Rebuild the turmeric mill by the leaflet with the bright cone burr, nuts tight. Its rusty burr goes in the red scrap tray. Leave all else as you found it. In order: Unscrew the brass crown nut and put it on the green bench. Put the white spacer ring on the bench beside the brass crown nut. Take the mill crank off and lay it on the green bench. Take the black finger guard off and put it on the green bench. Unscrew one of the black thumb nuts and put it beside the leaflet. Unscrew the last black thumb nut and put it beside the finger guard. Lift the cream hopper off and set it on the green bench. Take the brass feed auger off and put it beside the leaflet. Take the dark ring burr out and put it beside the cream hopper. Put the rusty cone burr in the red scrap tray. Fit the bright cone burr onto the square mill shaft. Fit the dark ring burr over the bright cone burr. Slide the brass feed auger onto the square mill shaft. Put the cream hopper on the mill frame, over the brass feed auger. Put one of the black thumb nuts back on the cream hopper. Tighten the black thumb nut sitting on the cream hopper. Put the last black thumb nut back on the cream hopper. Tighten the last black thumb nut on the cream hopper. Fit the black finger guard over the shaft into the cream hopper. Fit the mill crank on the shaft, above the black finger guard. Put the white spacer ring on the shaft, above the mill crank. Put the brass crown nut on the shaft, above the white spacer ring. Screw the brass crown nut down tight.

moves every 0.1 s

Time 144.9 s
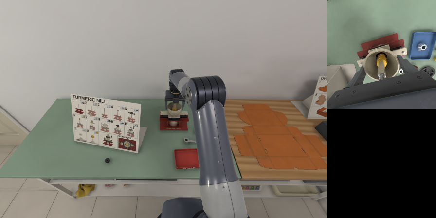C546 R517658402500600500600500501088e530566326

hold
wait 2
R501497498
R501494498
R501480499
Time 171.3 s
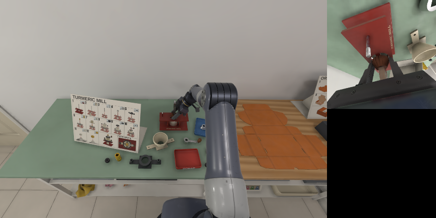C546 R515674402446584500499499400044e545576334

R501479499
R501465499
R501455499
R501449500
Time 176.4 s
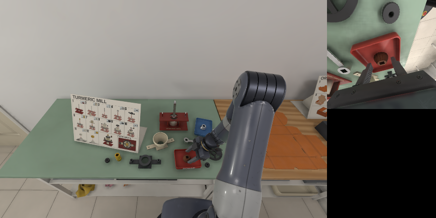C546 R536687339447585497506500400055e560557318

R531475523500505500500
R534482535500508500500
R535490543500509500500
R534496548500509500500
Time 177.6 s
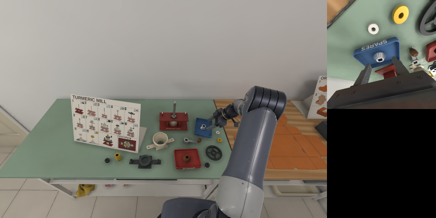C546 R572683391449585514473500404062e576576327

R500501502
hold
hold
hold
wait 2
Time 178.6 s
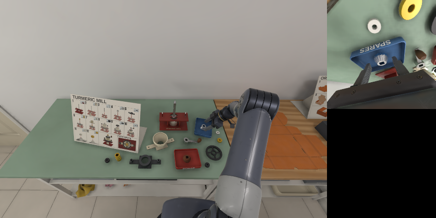C546 R568689393449585515473500404062e575580329

R489518502
R494511501
R497504500
hold
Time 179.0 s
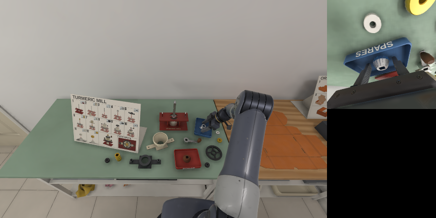C546 R566693394449585515473500404062e574583331

R499502499
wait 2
R499500499
R499499499500500500468
R499498499
hold
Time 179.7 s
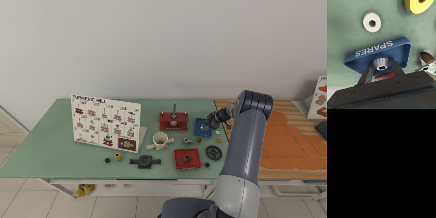C546 R565693394449585514473500404045e574583331

hold
R500499499
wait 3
R500498499
R500495499
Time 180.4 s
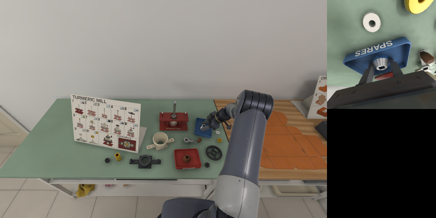C546 R565693394449585514473500404044e573583331

R500485499
R500473499
R498457500500498500500
R494448500500496500500
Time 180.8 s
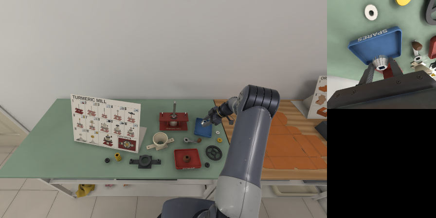C546 R565682394449585514474500404044e572575328

R487445502500495500500
R481445503500494501500
R474449504500493501500
R467453505500493500500
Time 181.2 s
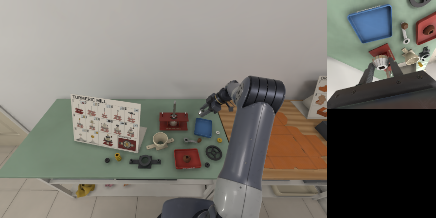C546 R557659395448585509482500402044e565564322

R460458507500494500500
R456463507500494501500
R452468509500494501500
R450474509500494501500
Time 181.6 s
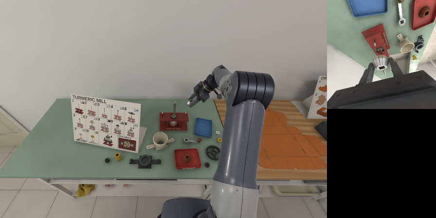C546 R535641399447585503493500400044e555559321

R450481508500494501500
R452487508500495501500
R464494506500497501500
R478499503
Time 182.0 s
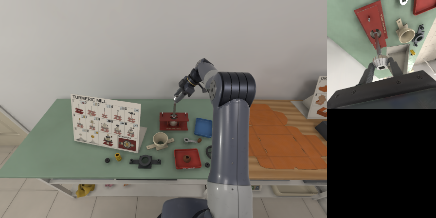C546 R517637402446584499499499400044e546560323

R491500501
hold
hold
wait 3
R502499499
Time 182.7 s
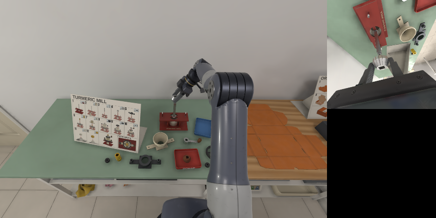C546 R515637403446584500499499400044e545561323

hold
hold
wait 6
R500501497
R500504496501501500500
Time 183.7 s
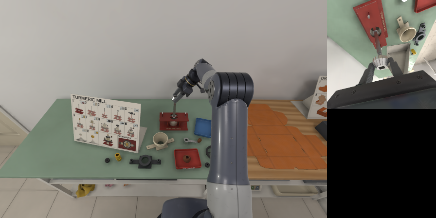C546 R515638402446584500499499400044e545561323

R500509497
R500514498
R500513499
R500508499
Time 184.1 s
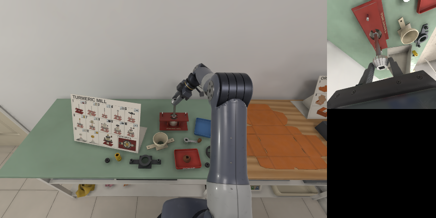C546 R515643402446584501498500400044e545561324

hold
hold
R501494498
R501488498
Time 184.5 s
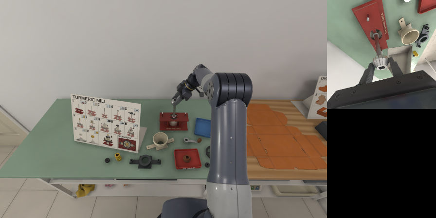C546 R515643402446584501498500400044e545561324

R501483499
R501484499500499500500
R501489499
hold
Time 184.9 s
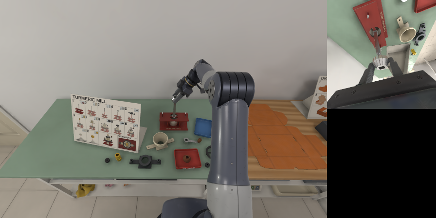C546 R515637402446584500499500400044e545560323

hold
hold
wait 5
R500504499
R500509499
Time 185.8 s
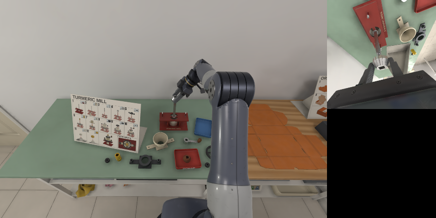C546 R515638402446584500499500400044e545560323

R500512499
R500511499
R500509499
R501505499
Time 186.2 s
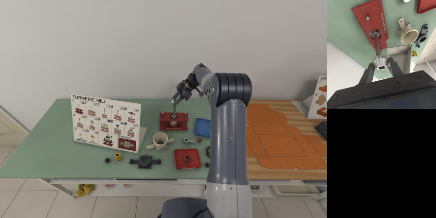C546 R515643402446584500499500400044e544562324

R501503499
hold
R500500498499500500500
hold
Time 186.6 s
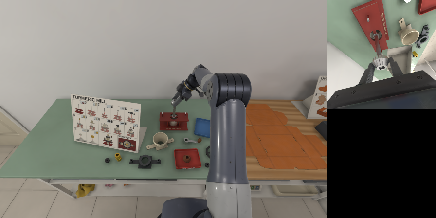C546 R515645402446584500499499400044e544562325

hold
R500505498
R500513498
R500526498
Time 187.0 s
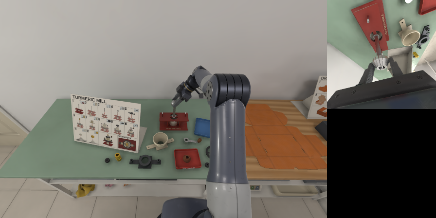C546 R515647402446584500499500400044e544563325

R500535498
R499541498
R499541498
R499536498
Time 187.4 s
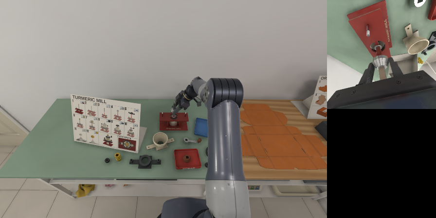C546 R515664402446584500499500400044e544570330

R499530498
R499520498
R499511498
R499505498
